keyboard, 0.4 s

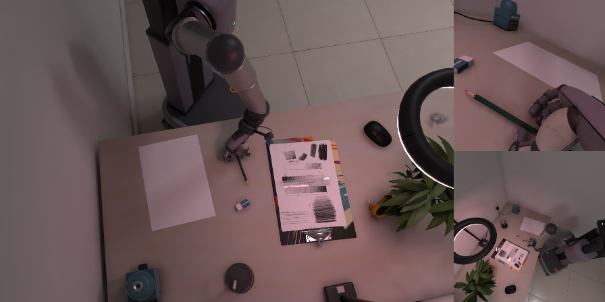R 47 1096 362, 16 87 -47, -95 0 -32, 15, tips 14 20 90, 14 59 91, 5 37 62, -9 34 55. Camera 1851, 1 94 34, 100 -1 0

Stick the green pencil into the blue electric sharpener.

> f4 x2 thumb 0 -1 0 index 0 0 1 middle 0 0 2 ring 0 0 2
